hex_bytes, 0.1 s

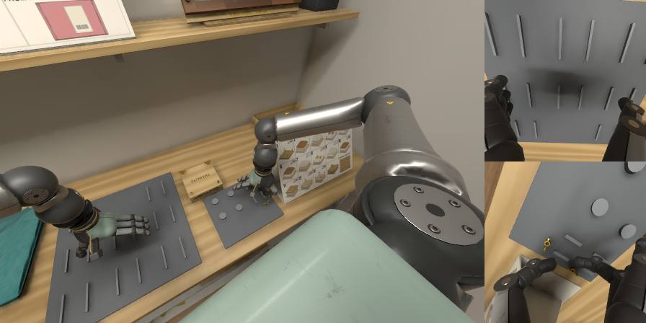R 73 629 379, 0 100 1, -93 0 36, 25, tips 0 -22 129, 23 102 129, 0 20 131, -23 100 132. L -397 587 180, -1 100 -1, -89 -1 -46, 126, tips 0 92 134, 23 -90 136, 0 -90 136, -23 -90 137. Base. Head -34 49. Camera 693, 0 75 66, 100 0 0

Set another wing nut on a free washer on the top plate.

80876C8347E2803945CD7800800800800800800800800800800800800800800800800800800000800800800800800800800800800800800800800800800800800
